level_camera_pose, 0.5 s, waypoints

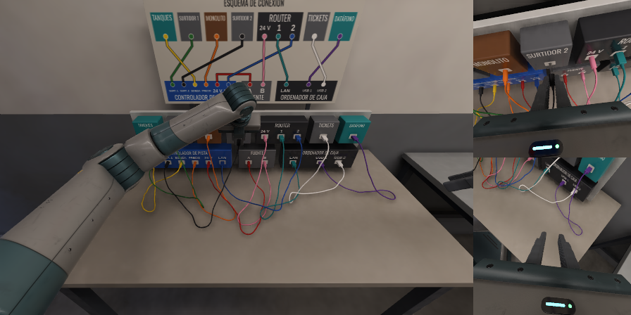R 551 346 365, -33 82 47, 82 1 57, 30. L 7 390 639, 0 82 57, 100 0 0, 13. Base. Head 0 36. Camera 589, 0 59 81, 100 0 0
R638587341467582547582501557030 L502597410500582557600500500013 B500500500 E500500

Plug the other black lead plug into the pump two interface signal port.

R638586341 L502598412500582558600500500000
